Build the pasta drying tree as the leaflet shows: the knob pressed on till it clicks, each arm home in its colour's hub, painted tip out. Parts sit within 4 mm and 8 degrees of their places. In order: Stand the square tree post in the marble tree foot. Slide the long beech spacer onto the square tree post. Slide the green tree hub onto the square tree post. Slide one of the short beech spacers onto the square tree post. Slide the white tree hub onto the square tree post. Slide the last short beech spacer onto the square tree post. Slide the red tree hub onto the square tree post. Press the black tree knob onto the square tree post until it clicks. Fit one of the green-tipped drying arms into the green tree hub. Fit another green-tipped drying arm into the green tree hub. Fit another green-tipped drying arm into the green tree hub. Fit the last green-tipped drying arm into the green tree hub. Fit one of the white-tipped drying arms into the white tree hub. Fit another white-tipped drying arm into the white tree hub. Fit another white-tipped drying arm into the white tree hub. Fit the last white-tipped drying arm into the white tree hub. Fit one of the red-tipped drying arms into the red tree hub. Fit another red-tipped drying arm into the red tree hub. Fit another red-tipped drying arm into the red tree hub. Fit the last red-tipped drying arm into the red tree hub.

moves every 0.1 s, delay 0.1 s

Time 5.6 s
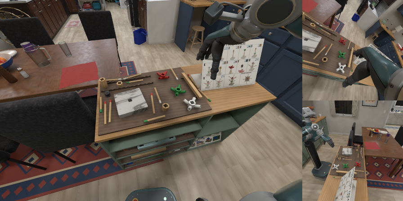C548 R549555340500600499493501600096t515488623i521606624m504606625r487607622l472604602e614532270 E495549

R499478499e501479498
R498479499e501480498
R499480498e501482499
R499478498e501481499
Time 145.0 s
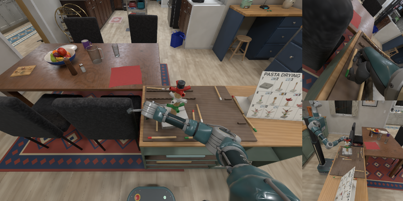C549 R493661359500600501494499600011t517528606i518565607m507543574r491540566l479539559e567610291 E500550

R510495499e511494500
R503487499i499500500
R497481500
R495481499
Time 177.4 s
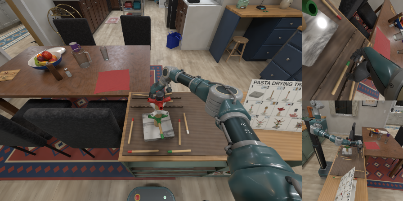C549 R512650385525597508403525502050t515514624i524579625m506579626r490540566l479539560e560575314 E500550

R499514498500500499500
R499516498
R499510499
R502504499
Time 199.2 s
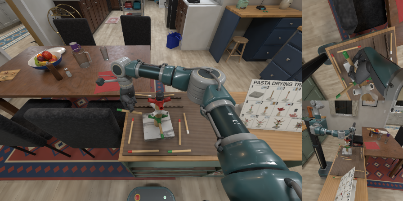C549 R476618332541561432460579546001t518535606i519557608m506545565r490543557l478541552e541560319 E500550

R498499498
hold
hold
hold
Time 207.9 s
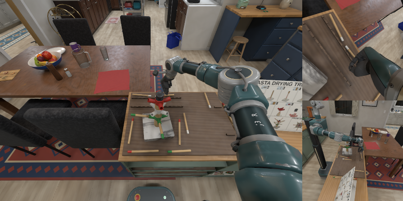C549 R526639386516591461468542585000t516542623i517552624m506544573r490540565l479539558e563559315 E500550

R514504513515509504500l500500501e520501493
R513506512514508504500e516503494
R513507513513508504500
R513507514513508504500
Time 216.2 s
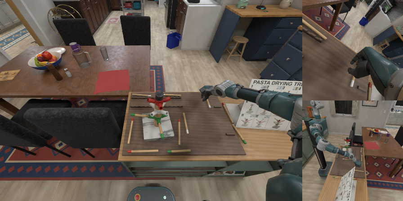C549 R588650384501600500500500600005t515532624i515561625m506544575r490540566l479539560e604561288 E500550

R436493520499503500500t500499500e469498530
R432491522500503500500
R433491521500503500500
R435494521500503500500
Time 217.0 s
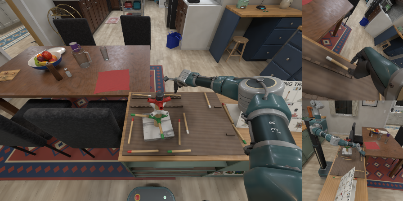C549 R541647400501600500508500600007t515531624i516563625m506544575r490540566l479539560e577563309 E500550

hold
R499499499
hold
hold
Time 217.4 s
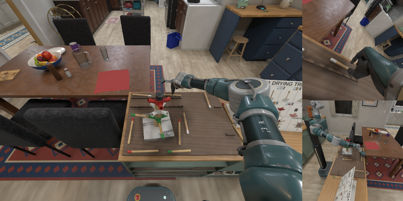C549 R539651401500600500508500600007t515531624i516563625m506544575r490540566l479539560e574566311 E500550

hold
R499506497500500499500
R499512496
R499514496
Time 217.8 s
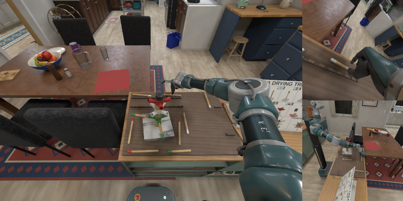C549 R539652401501600500508500600007t515531624i516563625m506544575r490540566l479539560e574567311 E500550

R500510498
R499507499
R499506499
hold
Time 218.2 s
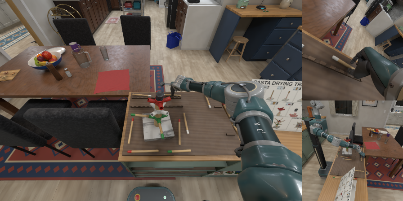C549 R539657401501600500508500600007t515531624i516563625m506544575r490540566l479539560e572570311 E500550

R499501498
hold
hold
Rt500504500i500495500
hold
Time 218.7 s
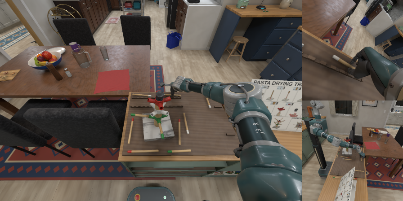C549 R539658401501600500508500600006t515532624i516563625m506544575r490540566l479539560e572570311 E500550

Rt500504500i500494500
Rt500504500i501493500
Rt500501500i500496499
Rt501504499i501494498m500500499r500500499l500500499
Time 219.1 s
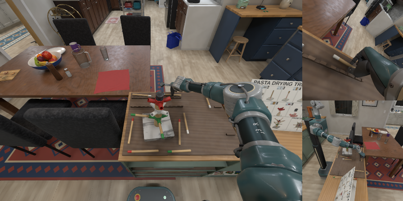C549 R539657401501600500508500600001t515535624i515559626m506544574r490540566l479539560e572570311 E500550

Rt501507498i501492497m500500497r500500497l501500497
hold
Rt501508497i502491497m500500497r500500497
Rm500500497r500500497l501500497
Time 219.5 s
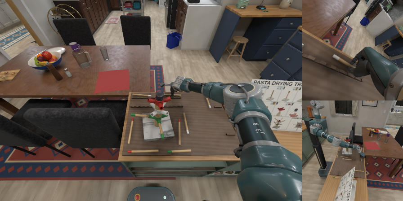C549 R539658401501600500508500600000t515536624i516558626m506544572r490540564l479539557e572570311 E500550

Rt500507498m500500497
Rm500500497r500500497
Rm500500497r500501497l500501498
hold
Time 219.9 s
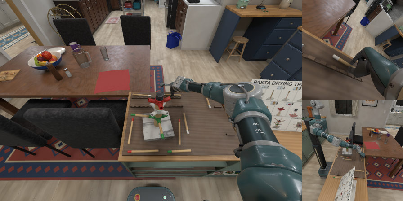C549 R539658401501600500508500600000t515536624i516557626m506544569r490540561l479539555e572570311 E500550

R502500498m500500497
R505500498
R510500498500499499500t501507498m500501498r500501499l500501499
R514500499500498499500
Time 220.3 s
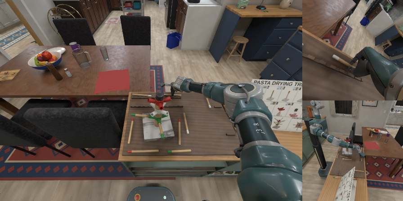C549 R540658401501600500508500600000t515536624i517557626m506544566r490541559l479540553e573570310 E500550

R520500499501497500500
R524499498501497500500
R526499498500498500500
R525499498500499500500e509499496
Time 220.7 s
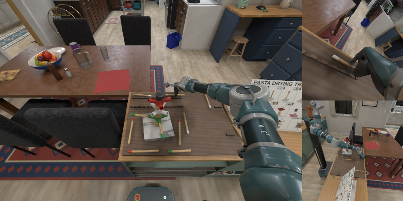C549 R547658401502600501504499600000t516536624i517557626m506545565r490542558l478541552e577570308 E500550

R525499499500499500500e508498495
R526499499
R526499499
R526499498500499500500
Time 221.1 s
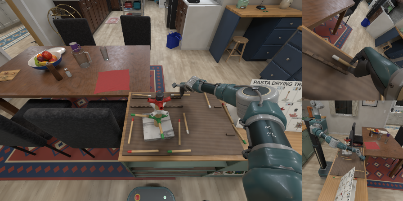C549 R557658401501600500502500600000t516536624i517557626m506545565r490542558l478541552e581570306 E500550

R525499498
R524499498501499500500
R523499495
R523499492
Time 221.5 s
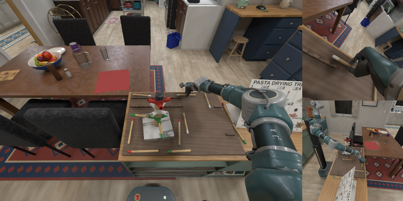C549 R567658401501600500501500600000t516536624i517557626m506545565r490542558l478541552e584571304 E500550

R521499487500499499500
R516499483e515494491
R511499478t500508498i500493498
R505499474
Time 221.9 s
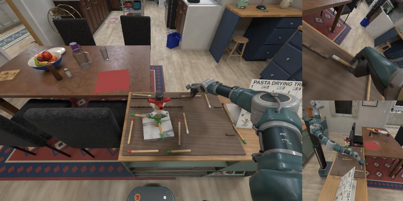C549 R576658396502600500500500600000t516536624i517557626m506545565r490542558l478541552e590570300 E500550

R501499472
R499499473
R499499479
R498499486
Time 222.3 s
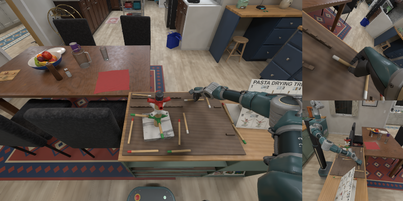C549 R578658387502600501500499600000t515536624i516558626m506545565r490542558l478541552e598567293 E500550

R498499492
hold
hold
hold
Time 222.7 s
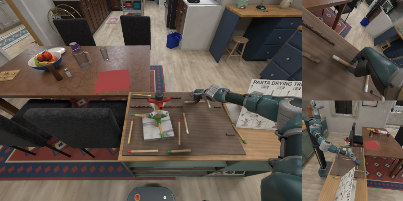C549 R578658383502600500500500600000t515536624i516558626m506545565r490542558l478541552e601566291 E500550

R499499499t501504499i501496499
Rt501500500i500499500
Rt500499500i500501500
Rt500498500i500502500
Rt500498500i500502500
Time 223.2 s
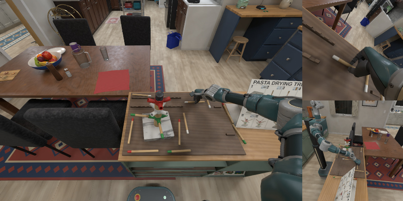C549 R578658383502600500500500600002t515535625i516559626m506545565r490542558l478541552e601566291 E500550

Rt500497500i500503500
Rt500497500i499504500m500500502r500500502l500499502
Rm500499506l500499504
Rm500499506r500499506l500499503
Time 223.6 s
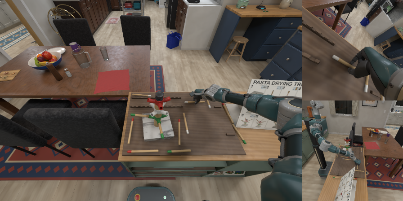C549 R578658383502600500500500600007t515532625i516562626m506545566r490542559l478540553e601566291 E500550

Ri500500499m500501504
Rm500500502r500499505l500500502
Rm500500502r500500502
R499497499r500500502
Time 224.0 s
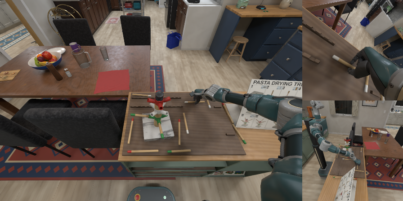C549 R578658383502600500500500600008t515531625i515563625m507544571r490540565l478540556e601566291 E500550

R499493499m500500502l500500502
R499487498
R499481498
R499482499m500499501l501499501
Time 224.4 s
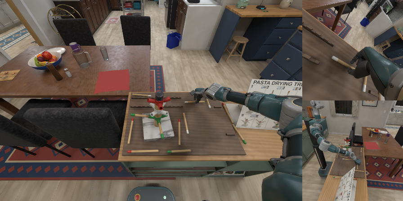C549 R578655383502600500500500600007t515531625i515563625m507544573r490541566l478540558e602565290 E500550

R498489499
hold
hold
R499499499
R496498500500500501500t500501500i500499500e497497504
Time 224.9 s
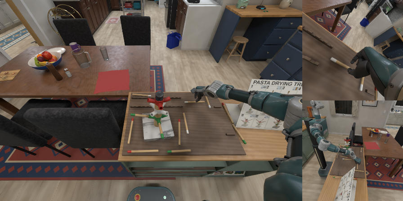C549 R578651383502600500500500600007t515531625i515563625m507543574r490540566l479539559e603563289 E500550

R483491502500501503500t500505499i500497499r500500499
R467482506500501506500t500501500i500499500r499500500
R451474509501502510500
R444470511501502513500t500498500
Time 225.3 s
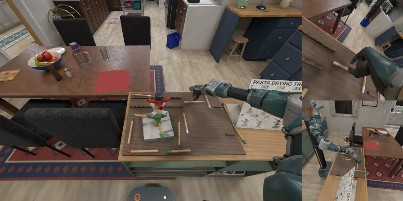C549 R572648385498600500501500600003t515534624i516561625m507543574r490540566l479539559e601562291 E500550

R441469511501503516500e487494514
R441469511501503517500
R441469511501503518500r501500500
R441469511501504519500
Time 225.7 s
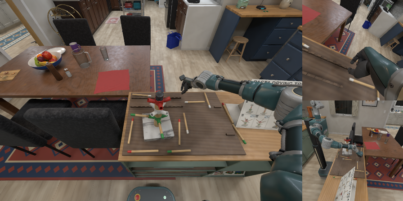C549 R549636390478597502505499600006t515532624i515562625m507543574r490540566l479539559e597559296 E500550

R442470511501504519500
R442471511501503519500e481502515
R441471511501503518500e479501515
R441470511501503516500e475501518
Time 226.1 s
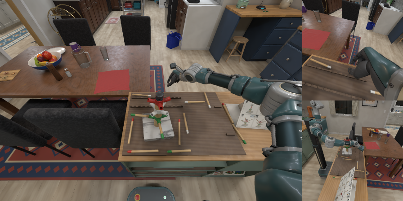C549 R525624395454588505510499600006t515532624i515562625m507543574r491540566l479539559e591560301 E500550

R443471510501503513500e473502518
R449475509501502510500e475501514
R468483505501501506500e483500509
R487494501
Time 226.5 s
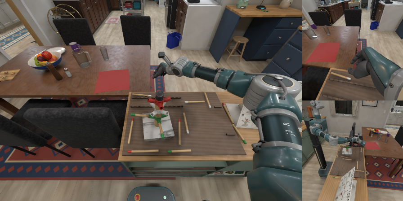C549 R502612400438578508514500599006t515532624i515562625m507543574r491540566l479539559e581560308 E500550

hold
hold
hold
hold
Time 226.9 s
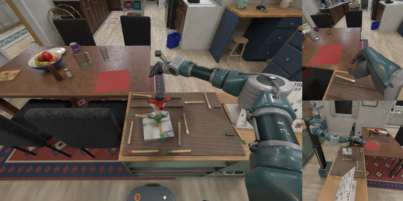C549 R499612401436577509514500599006t515532624i515562625m507543574r491540566l479539559e580561308 E500550

hold
R498500498
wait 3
R499501499e499503501
R499506499e499507501
R499514499e499515500
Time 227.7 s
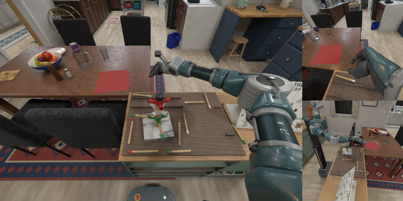C549 R499611401436577509514500599006t515532624i515562625m507543574r491540566l479539559e580560309 E500550

R499519499e499520500
R499526498e499525500
R498528498e499527500
R498526498e499527500
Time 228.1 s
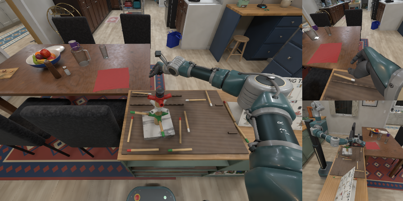C549 R499612401436577509514500599006t515532624i515562625m507543574r491540566l479539559e580561309 E500550

R499523499e499525500
R499520498e500522500
R499520499e500522500
R499523498e500524500
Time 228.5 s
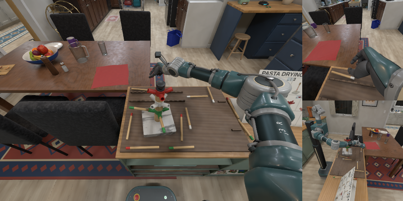C549 R499613401436577509514500599006t515532624i515562625m507543574r491540566l479539559e579561309 E500550

R499525499e499526500
R499523498e500524500
R499521499e500523500
R499517499e500522500
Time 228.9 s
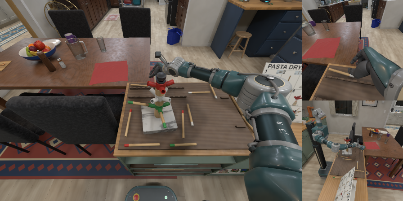C549 R499613401436577509514500599006t515532624i515562625m507543574r491540566l479539559e579561309 E500550

R499511499e499516501
hold
hold
hold
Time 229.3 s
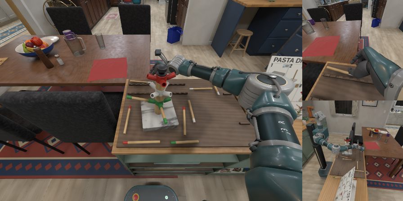C549 R499611401436577509514500599006t515532624i515562625m507543574r491540566l479539559e580560309 E500550

hold
hold
R489510499
R480519499
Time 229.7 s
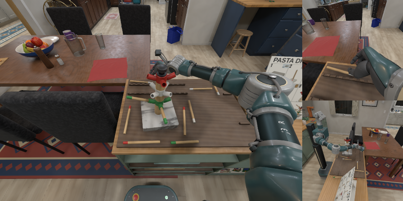C549 R499611401436577509514500599006t515532624i515562625m507543574r491540566l479539559e580560309 E500550

R476523499500499500500
R482517500
R489510499
R496503499501500499500
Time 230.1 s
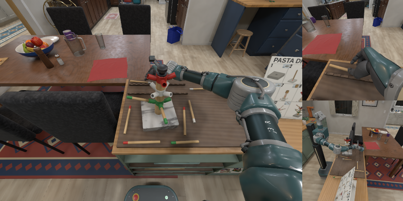C549 R491619401436577508513500599006t515532624i515562625m507543574r491540566l479539559e574565311 E500550

R499500499
hold
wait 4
R500499499
hold
